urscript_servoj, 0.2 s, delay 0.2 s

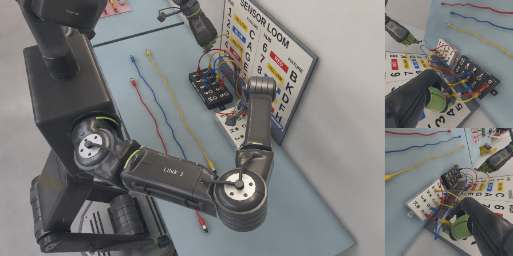R joints 109 52 -104 107 -84 52 131, 517 -172 200, 51 -20 -84, -2 97 -25, 1, tips 20 36 124, 16 60 125, 7 45 63, -10 43 56, -22 41 51. L joints 105 55 -98 106 96 -60 -55, 516 203 204, 49 24 -84, 4 95 30, 0, tips 17 -35 124, 16 -55 125, 7 -45 63, -10 -43 56, -22 -41 51. Torso joints 437. Base. Camera 76 -614 896, 26 55 -79, 91 -42 0
servoj([1.8984, 0.9025, -1.8226, 1.8726, -1.4664, 0.9117, 2.2778]) # right
rq_move(251) # right
set_thumb([0.020, 0.036, 0.124]) # right
set_index([0.016, 0.060, 0.125]) # right
set_middle([0.007, 0.045, 0.063]) # right
set_ring([-0.010, 0.043, 0.056]) # right
set_little([-0.022, 0.041, 0.051]) # right
servoj([1.8239, 0.9548, -1.7025, 1.8439, 1.6799, -1.0442, -0.9532]) # left
rq_move(255) # left
set_thumb([0.017, -0.035, 0.124]) # left
set_index([0.016, -0.055, 0.125]) # left
set_middle([0.007, -0.045, 0.063]) # left
set_ring([-0.010, -0.043, 0.056]) # left
set_little([-0.022, -0.041, 0.051]) # left
set_torso([0.437])
set_base([0.000, 0.000, 0.0000])

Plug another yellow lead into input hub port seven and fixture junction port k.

servoj([1.6834, 1.0578, -1.8661, 1.9916, -1.6428, 0.5120, 2.3141]) # right
rq_move(255) # right
set_thumb([0.019, 0.044, 0.122]) # right
set_index([0.017, 0.051, 0.122]) # right
set_ring([-0.010, 0.043, 0.057]) # right
set_little([-0.021, 0.041, 0.052]) # right
servoj([1.6070, 1.1225, -1.7323, 1.9687, 1.5835, -0.6426, -0.9794]) # left
rq_move(254) # left
set_thumb([0.018, -0.043, 0.121]) # left
set_index([0.017, -0.047, 0.122]) # left
set_ring([-0.011, -0.043, 0.057]) # left
set_little([-0.021, -0.041, 0.052]) # left
set_torso([0.439])
set_base([0.000, 0.000, -0.0001])
